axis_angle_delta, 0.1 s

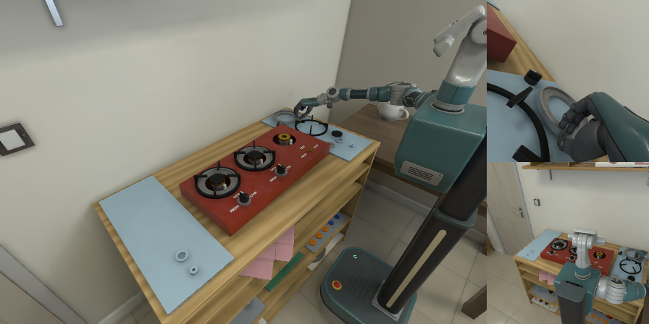R 703 -291 880, 36 21 -91, 76 51 41, 9, tips 15 35 124, 24 59 125, 6 58 125, -10 40 66, -21 39 60. Base. Camera 15 862 1558, 57 -55 -61, -72 -69 -4

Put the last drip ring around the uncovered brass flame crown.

position: 0.0 0.1 -0.4; gripper: 0.1; thumb: 0.0 0.4 0.0; index: 0.0 -0.5 0.0; middle: 0.0 -0.3 -0.1; ring: 0.0 0.0 0.0; little: 0.0 0.0 0.0
base: 0.0 0.0 0.0
